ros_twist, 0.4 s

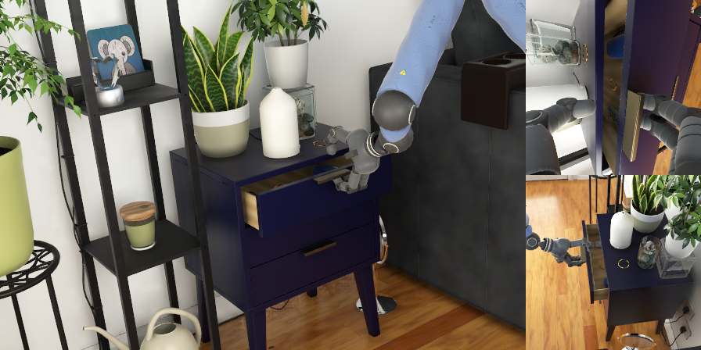R 677 -553 633, 62 -62 -47, -32 34 -88, 49, tips 0 -36 158, 15 36 160, -15 36 160. Camera 466 1136 1225, 22 -92 -34, -98 -20 -9

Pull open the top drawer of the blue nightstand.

twist: {linear: {x: 0.006, y: -0.007, z: -0.046}, angular: {x: 0.11, y: 0.12, z: 0.01}}
gripper: {position: 0.040}
thumb: {thumb_x: 0.000, thumb_y: 0.000, thumb_z: 0.000}
index: {index_x: 0.000, index_y: 0.000, index_z: 0.000}
middle: {middle_x: 0.000, middle_y: 0.000, middle_z: 0.000}
